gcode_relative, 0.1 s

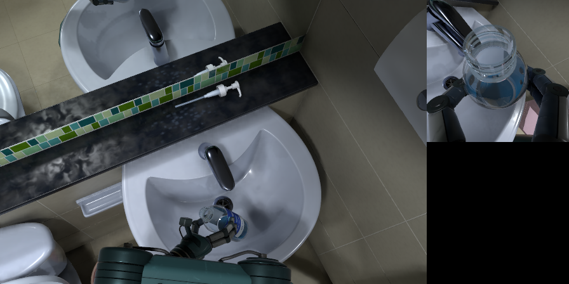R 266 -244 923, -38 -86 -35, -79 10 60, 59, tips 0 -38 122, 10 34 123, -10 36 123. Camera 263 -39 1947, 8 -36 -93, -94 -34 5

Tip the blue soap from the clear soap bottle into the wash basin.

G91 G1 X-4.9 Y-0.7 Z-3.4 A1.5 B5.9 C2.0 S44.0
